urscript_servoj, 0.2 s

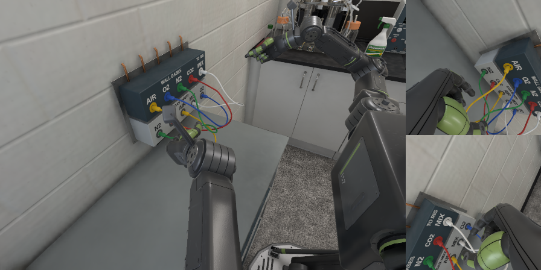R joints 99 102 -65 117 82 -67 126, 432 -469 378, 81 49 -32, 31 -82 -47, 17, tips 15 25 124, 15 69 125, 6 43 74, -10 40 66, -22 40 59. L joints 108 44 -91 115 -103 44 -30, 500 -6 337, 15 -96 -23, -76 -26 60, 31, tips 15 -15 125, 15 -78 125, 7 -44 74, -10 -40 66, -22 -39 59. Torso joints 418. Base. Camera 306 371 694, 28 -69 -66, -94 -35 -4
servoj([1.7238, 1.7837, -1.1384, 2.0379, 1.4322, -1.1774, 2.1967]) # right
rq_move(210) # right
set_thumb([0.015, 0.025, 0.124]) # right
set_index([0.015, 0.069, 0.125]) # right
set_middle([0.006, 0.043, 0.074]) # right
set_ring([-0.010, 0.040, 0.066]) # right
set_little([-0.022, 0.040, 0.059]) # right
servoj([1.8883, 0.7731, -1.5896, 2.0041, -1.7982, 0.7719, -0.5244]) # left
rq_move(174) # left
set_thumb([0.015, -0.015, 0.125]) # left
set_index([0.015, -0.078, 0.125]) # left
set_middle([0.007, -0.044, 0.074]) # left
set_ring([-0.010, -0.040, 0.066]) # left
set_little([-0.022, -0.039, 0.059]) # left
set_torso([0.418])
set_base([0.000, 0.000, 0.0000])

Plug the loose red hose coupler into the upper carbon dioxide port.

servoj([1.7231, 1.7849, -1.1403, 2.0363, 1.4323, -1.1751, 2.1954]) # right
rq_move(211) # right
set_middle([0.006, 0.044, 0.074]) # right
set_little([-0.021, 0.040, 0.058]) # right
servoj([1.8823, 0.8604, -1.5684, 1.9329, -1.5822, 0.7830, -0.8215]) # left
set_thumb([0.015, -0.015, 0.124]) # left
set_little([-0.021, -0.039, 0.059]) # left
set_base([0.000, 0.000, 0.0002])
